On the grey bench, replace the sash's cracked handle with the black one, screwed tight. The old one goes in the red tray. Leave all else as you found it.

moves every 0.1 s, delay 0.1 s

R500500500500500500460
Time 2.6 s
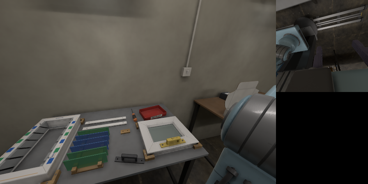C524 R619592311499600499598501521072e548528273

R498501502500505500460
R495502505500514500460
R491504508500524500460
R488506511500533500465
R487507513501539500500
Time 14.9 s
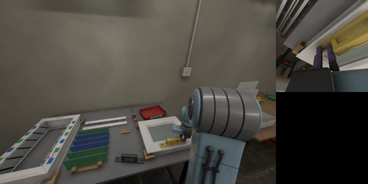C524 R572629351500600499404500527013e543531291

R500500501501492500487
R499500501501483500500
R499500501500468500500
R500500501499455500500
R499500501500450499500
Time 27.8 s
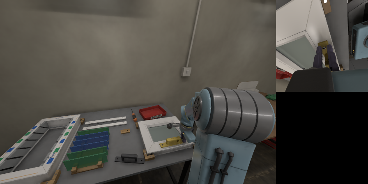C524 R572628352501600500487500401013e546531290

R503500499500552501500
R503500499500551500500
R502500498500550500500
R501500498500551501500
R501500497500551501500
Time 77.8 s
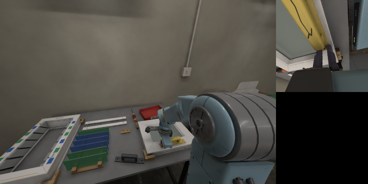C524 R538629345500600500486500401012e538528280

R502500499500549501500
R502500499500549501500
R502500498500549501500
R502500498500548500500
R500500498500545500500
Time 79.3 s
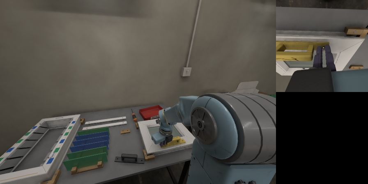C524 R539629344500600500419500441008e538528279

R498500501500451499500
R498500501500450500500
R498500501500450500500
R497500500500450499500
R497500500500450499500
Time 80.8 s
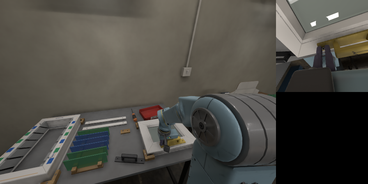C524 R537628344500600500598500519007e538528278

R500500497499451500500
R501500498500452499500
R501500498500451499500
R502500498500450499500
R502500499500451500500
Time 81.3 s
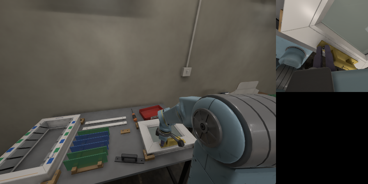C524 R538628343500600500535500594007e539528277

R502500499500451500500
R502500499500450499500
R502500500500450499500
R502500500500454500500
R501500501500457500500
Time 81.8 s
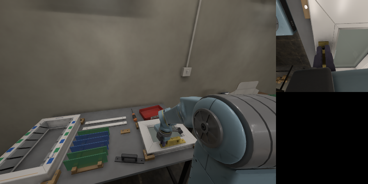C524 R538628343500600500454500589007e539528277

R501500501500469500500
R501500501500485500500
hold
R500500500
hold
R500499500
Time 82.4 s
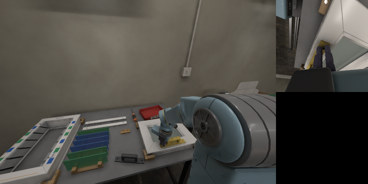C524 R539628343500600500425500566007e539528278

R500496500
R500496500
hold
hold
R500496500
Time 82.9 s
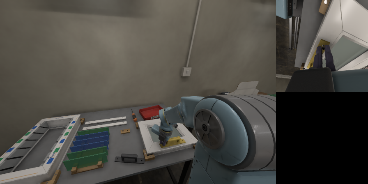C524 R539627343500600500425500566007e539528277

R500491500
R500483499
R499476500500501500500
R496473502500504500500
R491473506499509500500
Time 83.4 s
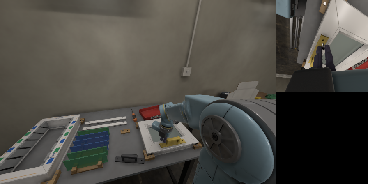C524 R538619343500600500426499567007e539528272

R479480513499520500500
R467488520500532500500
R462495524500537500500
R462499523500537500500
R460500525500537501500
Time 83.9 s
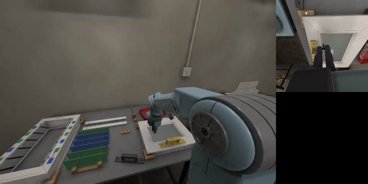C524 R524611353500600500467500595007e537528277

R456500527500536501500
R453500530500535501500e488509537
R448501533500532500500
R449501534500528500500
R451505531500523500500
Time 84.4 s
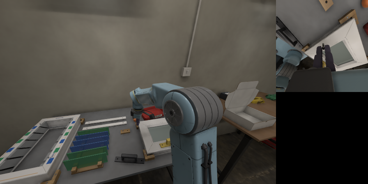C524 R496611371500600499535500594007e528534301

R460511526500518501500
R472522519501513501500
R482533512501508500500
R492535505500504500500
R498531502
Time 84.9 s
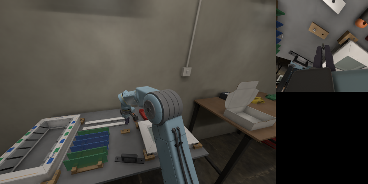C524 R482622380500600500554500584007e519541313

R501523500
R501515500
R500506500
hold
hold
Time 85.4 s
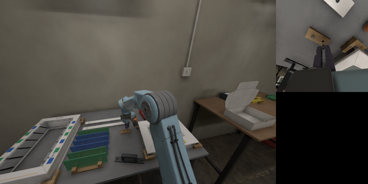C524 R482631380500600500554500584007e518544317

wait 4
R500501500
R500503500
R500504500
R499505500
R499505500
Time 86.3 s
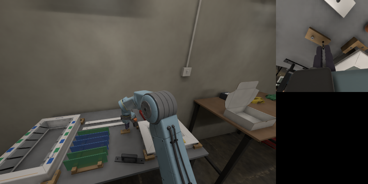C524 R482632380500600500554500584007e518544317

R500505500
R500505500
R500506500
R500506500
R500505500
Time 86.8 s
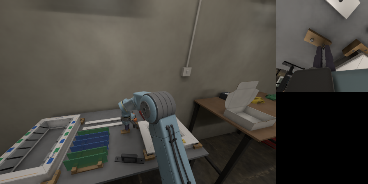C524 R482636380500600500554500584007e517545318

R500505501
R500505500
R500504500
hold
R500500500
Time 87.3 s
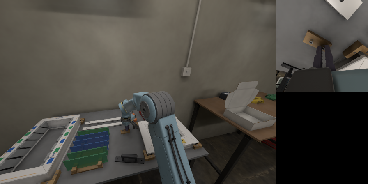C524 R482637381500600500554500584007e517545319

hold
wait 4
R500500500500500500525
hold
hold
hold
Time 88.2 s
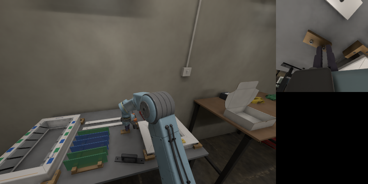C524 R482637380500600500554500584016e517545319

hold
hold
R500500499
R499500498
R499494498
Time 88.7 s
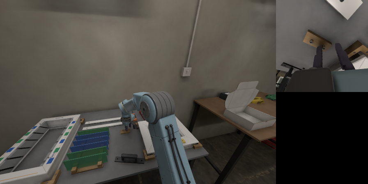C524 R482637380500600500554500584032e517545319

R499484499
R501472500
R503463499500499500500
R510462496500496500500
R519467492500493500500
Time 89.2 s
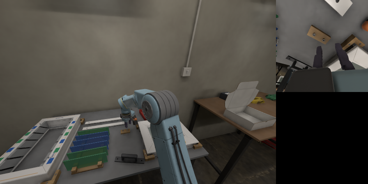C524 R482626380500600500554500584032e519542314

R532479488500489500500
R544490483500485500500
R553496480500481500500
R556499478500480499500
R557500479500480499500
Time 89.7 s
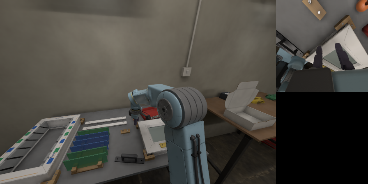C524 R501616372500600500532500595032e530534301

R558500478500481500500
R558501478500483500500
R558501478500486499500
R558500479500489499500
R557500479500490499500
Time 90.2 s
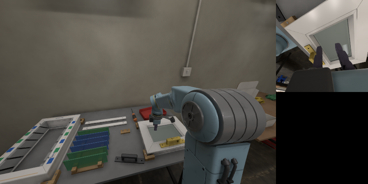C524 R535616358500600500498500600032e539529283

R555500479500491500500
R550500481500492500500
R542500485500493499500
R533500488499495499500
R523500491499496500500
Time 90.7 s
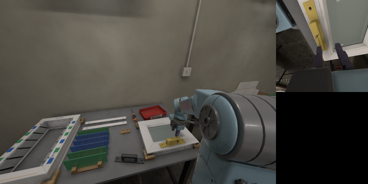C524 R562616348500600500483500599032e542528277

R515500495500497500500
R508500497
R504500499
hold
hold
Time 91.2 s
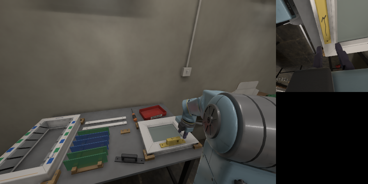C524 R568616346500600500480500598032e543528277

hold
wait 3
R494506499
R488512498
R488515498
R491515499
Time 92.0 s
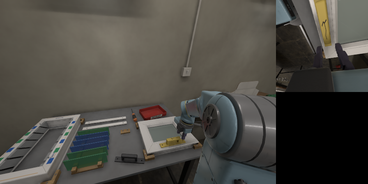C524 R565619345500600500480500598032e543528277

R493512499
R495508500
R497504502
R498502505
R499500504
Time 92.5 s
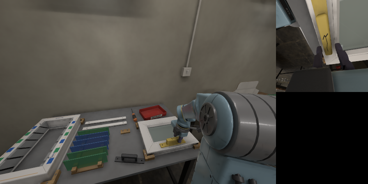C524 R562624346500600500480500598032e543528280

hold
hold
hold
R501500500500500500467
hold
R500500500
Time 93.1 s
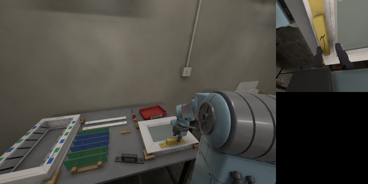C524 R562624346500600500480500598028e543528280

hold
hold
hold
hold
hold
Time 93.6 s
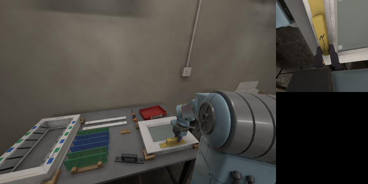C524 R562624346500600500480500598017e543528280

R500493502
R499487506
R496487518
R493492532500499500500
R490496546
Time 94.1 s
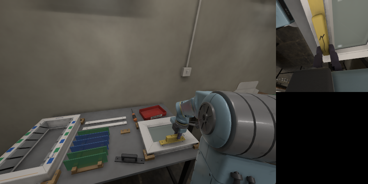C524 R561619352500600500480500598017e543529284

R488499556501499500500
R487501562501498500500
R488500562501498500500
R487500563501498501500
R487501562
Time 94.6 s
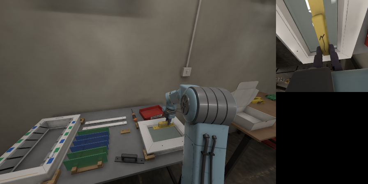C524 R555619383500600500477500597017e545538310

R487501563501498500500
R488500561502498500500
R489499557
R490500553501499500500
R492501543501499500500
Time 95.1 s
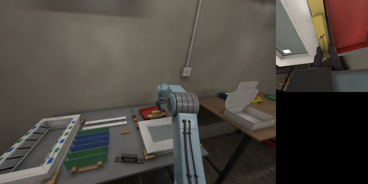C524 R549619413500600502474498597017e544552332

R494500532501499500500
R496499522
R497500515
R499500508
hold
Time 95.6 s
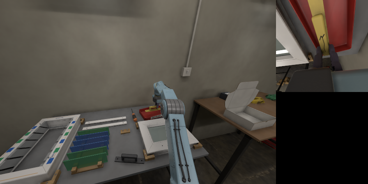C524 R546619430500600503473497596017e543567346

hold
hold
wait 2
R499511501500501500500
R498523502499502500500
R498529502498502501500
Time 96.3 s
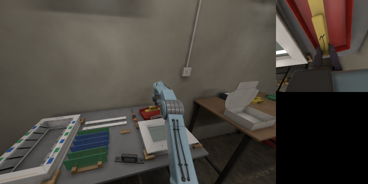C524 R545622431500600503474497597017e543569348

R499527501498501501500
R500520500
R500514500499500500500
R500506500
hold
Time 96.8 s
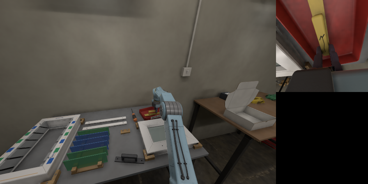C524 R545634431500600500475500597017e543572350

hold
R500501500500500500516
hold
hold
hold
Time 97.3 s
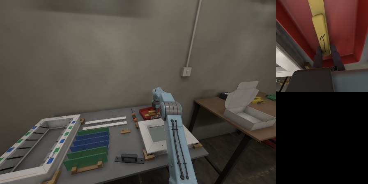C524 R545634431500600500476500597031e543572350

R500499500
R501499498
R501498496
R500490497
R499483496
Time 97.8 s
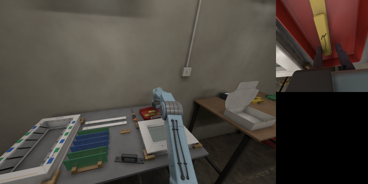C524 R545633430500600500475500597033e543570349

R495482486500501500500
R490485474500502500500
R485490462500503500500
R483497455500504500500
R480499449500504500500
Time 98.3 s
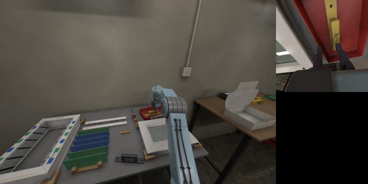C524 R541626419500600500478500598033e541559339

R478500443500504500500
R478500440499505500500
R477501439499505500500
R477501438499505500500
R477501438500505500500
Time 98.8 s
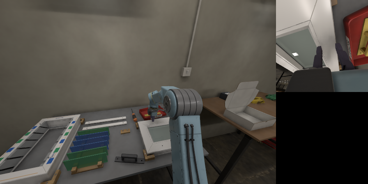C524 R529626389500600500487500599033e536540315

R477500439500505500500
R477500439499505500500
R478501440499505500500
R478501440499505500500
R478500441499505500500
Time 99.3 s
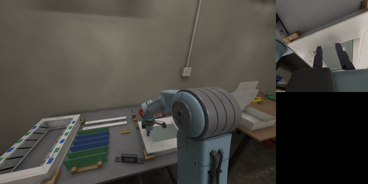C524 R517626356500600500497500600033e534530289

R480501448499504500500
R483501456500503500500
R488500468500503500500
R491500478
R493500483499501500500
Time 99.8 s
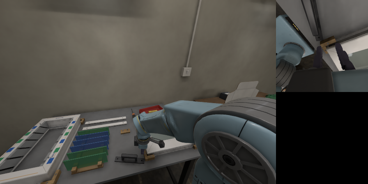C524 R507626329500600501505499600033e536527268

R496500490499501500500
R498500496
hold
hold
hold
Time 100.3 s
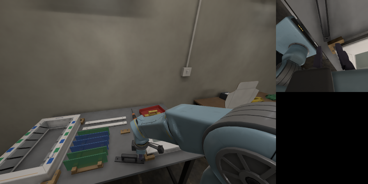C524 R505626325500600500506500600033e537527266

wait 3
R491503501
R483508501
R481514501500501500500
R486516501
R490514501
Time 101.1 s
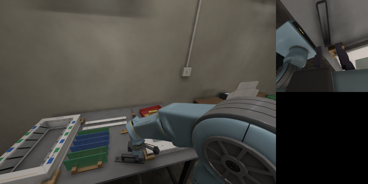C524 R499630325500600500506500600033e533528274

R494510501
R498505503
R500501505
R501499504
R500500502
